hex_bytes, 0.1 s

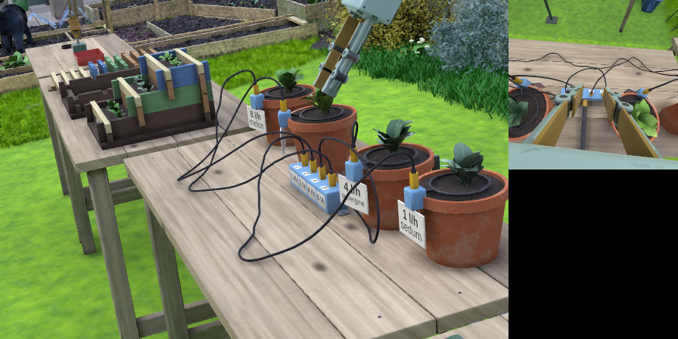R 112 434 1711, -56 82 -14, -24 0 97, 50. Base. Camera 686, -4 34 94, 99 12 0

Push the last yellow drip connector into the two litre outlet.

done
